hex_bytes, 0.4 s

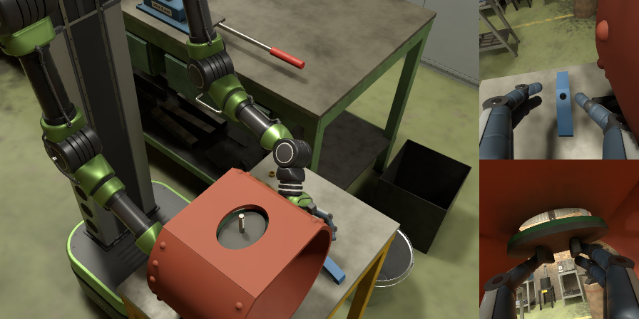R 11 919 624, 58 -63 -52, -57 13 -81, 43, tips 0 -29 144, 12 33 146, -12 31 147. L 207 1089 735, 55 71 -44, -75 20 -63, 49, tips 0 33 145, 12 -34 146, -12 -34 146. Base. Camera 1169, 1 73 68, 100 -1 0

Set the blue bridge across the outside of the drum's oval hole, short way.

80680A802800800800C578008008008008008008008008008008008008008008008B78008278058008008008008008008017FF7FD
